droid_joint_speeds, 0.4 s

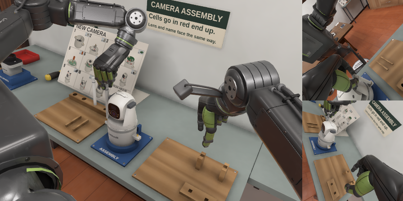R joints 98 60 -82 119 92 -65 14, 437 -160 237, 0 -1 -100, 68 73 0, 24, tips 15 20 125, 15 74 126, 6 44 74, -10 41 66, -21 39 59. L joints 105 34 -103 82 130 -113 -132, 421 202 207, 0 -1 -100, 100 -4 0, 1, tips 17 -35 124, 16 -57 125, 6 -45 63, -10 -43 56, -22 -42 51. Torso joints 456. Base. Camera 26 -361 608, 61 56 -55, 71 -70 7

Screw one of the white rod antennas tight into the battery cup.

[0.00, 0.00, 0.00, 0.00, 0.00, 0.00, 0.00, 0.75, 0.000, 0.000, 0.000, 0.000, 0.000, 0.000, 0.000, 0.000, 0.000, 0.000, 0.000, 0.000, 0.000, 0.000, 0.000, 0.02, -0.02, -0.03, 0.00, -0.01, -0.02, -0.09, 1.00, -0.004, 0.001, -0.001, 0.000, 0.000, 0.000, 0.000, 0.000, 0.000, 0.000, 0.000, 0.000, 0.000, 0.000, 0.000, 0.000, 0.000, 0.000, 0.000]
